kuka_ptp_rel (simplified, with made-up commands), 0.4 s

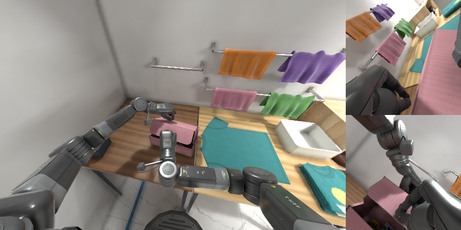R joints 47 8 -91 102 -37 -83 88, 454 108 919, 71 13 -69, 68 12 73, 0, tips 9 47 120, 21 46 124, 6 44 68, -10 41 61, -21 40 55. L joints 52 33 -51 77 91 -46 -51, 586 91 919, 27 -29 -92, -34 87 -37, 0, tips 15 -40 124, 17 -51 125, 6 -44 72, -10 -40 64, -21 -39 58. Torso joints 328. Base. Head 8 42. Camera 84 13 1425, 72 10 -69, 14 -99 0

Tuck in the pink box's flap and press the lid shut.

R: PTP_REL {A1 0.01, A2 -0.02, A3 0.02, A4 -0.06, A5 0.03, A6 0.04, A7 0.01}
R: SET_thumb({thumb_x 0.2, thumb_y 1.5, thumb_z -1.1})
R: SET_index({index_x 1.0, index_y -2.2, index_z 0.0})
L: PTP_REL {A1 -0.26, A2 0.10, A3 0.03, A4 0.21, A5 -0.07, A6 0.12, A7 0.00}
L: SET_thumb({thumb_x -0.5, thumb_y 4.6, thumb_z 1.0})
L: SET_index({index_x -0.7, index_y -4.1, index_z 1.8})
L: SET_middle({middle_x 0.0, middle_y -0.1, middle_z -1.0})
L: SET_ring({ring_x 0.1, ring_y -0.9, ring_z -0.2})
L: SET_little({little_x -0.2, little_y -0.5, little_z 1.2})
